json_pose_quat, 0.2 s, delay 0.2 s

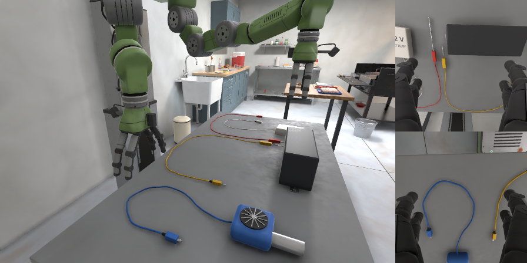R 275 -408 105, 0 0 -100, 0 100 0, 126, tips 18 -74 147, 18 74 147, -18 74 147, -18 -74 147. L 638 -22 256, 0 0 -100, 0 -100 0, 126, tips 18 74 147, 18 -74 147, -18 -74 147, -18 74 147. Base. Camera 613 -781 378, -39 84 -37, 91 42 0
{"right": {"position": [0.275, -0.408, 0.105], "rotation": [0.002, 0.000, -1.000, -0.002], "gripper": 0.126, "thumb": [0.018, -0.074, 0.147], "index": [0.018, 0.074, 0.147], "middle": [-0.018, 0.074, 0.147], "ring": [-0.018, -0.074, 0.147]}, "left": {"position": [0.638, -0.022, 0.256], "rotation": [0.002, -1.000, 0.000, 0.002], "gripper": 0.126, "thumb": [0.018, 0.074, 0.147], "index": [0.018, -0.074, 0.147], "middle": [-0.018, -0.074, 0.147], "ring": [-0.018, 0.074, 0.147]}, "base": [0.000, 0.000, 0.000]}

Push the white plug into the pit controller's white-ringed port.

{"right": {"position": [0.274, -0.406, 0.107], "rotation": [0.000, 0.000, -1.000, 0.000]}, "left": {"position": [0.636, -0.019, 0.257], "rotation": [0.000, -1.000, 0.000, 0.000]}, "base": [0.013, -0.013, -0.002]}
